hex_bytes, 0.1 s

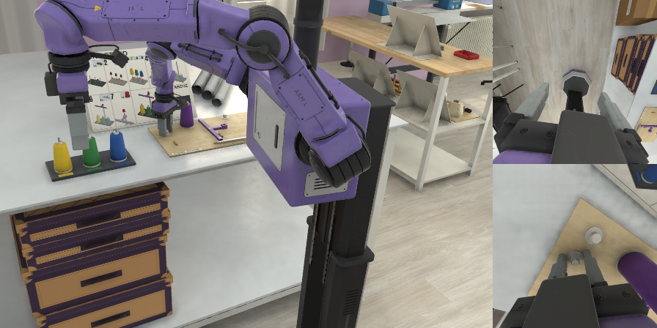R -272 786 1690, 0 100 0, 37 0 93, 34. L -298 402 849, 0 100 0, -31 0 95, 94. Base. Camera 1689, 2 48 88, 100 -4 0

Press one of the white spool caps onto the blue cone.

7FB8027FF800800800A2D800800800800800800000800800800
